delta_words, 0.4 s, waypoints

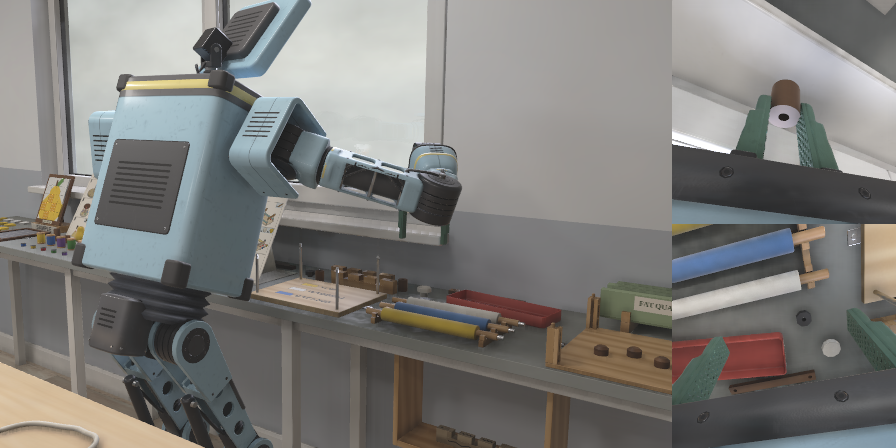R 227 310 1724, -2 100 0, -81 -2 59, 110. L -283 237 2392, 9 97 25, -94 0 34, 25. Base. Camera 1274, 0 16 99, 100 -1 0

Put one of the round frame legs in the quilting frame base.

R left 8 down 3 away 24 ccw 2 tipright 2 L right 0 close 25 B500500500
